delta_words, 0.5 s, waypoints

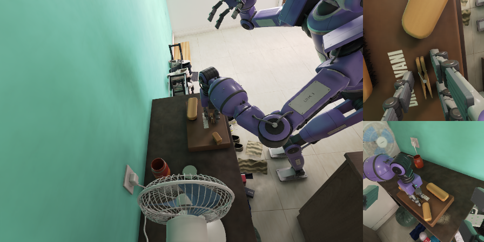R 122 423 945, -53 47 -71, -57 42 71, 128. L 31 770 680, 0 100 0, 100 0 3, 34. Camera 826, -12 75 65, 99 16 0

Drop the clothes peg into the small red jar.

R right 0 L up 1 close 24
